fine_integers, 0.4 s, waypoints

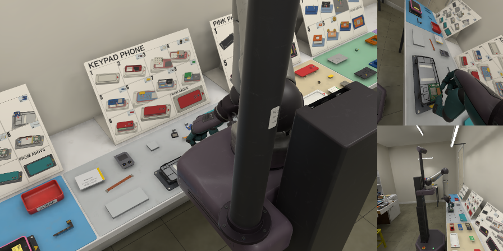R 387 -75 56, 0 0 -100, 61 79 0, 8, tips 18 30 107, 18 64 108, 6 43 74, -10 40 66, -21 40 59. Base. Camera -321 424 904, 64 -40 -66, -55 -84 -2
38683,-7477,5576,-10055,-29723,-17,818,1776,3025,10659,1799,6361,10767,635,4327,7443,-958,3993,6584,-2095,3959,5928,0,0,0

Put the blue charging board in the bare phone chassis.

39425,-9285,5998,-18267,-25648,-36,817,1768,3027,10677,1795,6337,10765,633,4335,7463,-962,4004,6645,-2068,3961,5929,-12,0,-1
